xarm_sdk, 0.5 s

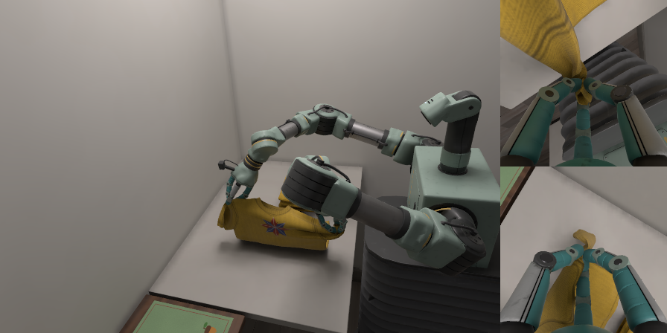R 672 10 209, 53 20 -83, 5 -98 -20, 1, tips 0 -8 148, 1 7 146, -9 4 148. L 314 9 145, -26 -15 -96, 0 -99 15, 0, tips 0 8 147, 6 -5 148, -7 -5 148. Base. Camera 242 904 871, 31 -82 -48, -95 -31 -10
right.set_servo_cartesian([671.6, 9.9, 208.8, -166.6, -31.7, -4.1])
right.set_gripper_position(4)
right.move_thumb(0.0, -8.4, 147.6)
right.move_index(0.7, 7.0, 145.7)
right.move_middle(-8.7, 4.0, 147.7)
left.set_servo_cartesian([314.4, 8.5, 145.4, 170.9, 14.7, -2.2])
left.set_gripper_position(0)
left.move_thumb(0.0, 7.8, 147.4)
left.move_index(6.0, -4.9, 148.1)
left.move_middle(-6.5, -5.0, 148.5)
base.move(0.0, 0.0, 0.0)

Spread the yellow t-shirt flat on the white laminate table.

right.set_servo_cartesian([671.9, 72.9, 145.7, -163.5, -30.9, -4.8])
right.set_gripper_position(272)
right.move_thumb(0.0, 24.0, 124.0)
right.move_index(-29.7, -17.1, 111.7)
right.move_middle(28.8, -16.8, 110.9)
left.set_servo_cartesian([314.1, 62.9, 85.8, 173.4, 19.6, 6.5])
left.set_gripper_position(296)
left.move_thumb(0.0, -24.1, 123.6)
left.move_index(-31.9, 18.0, 109.3)
left.move_middle(31.9, 18.5, 109.6)
base.move(-0.1, 0.0, 0.0)
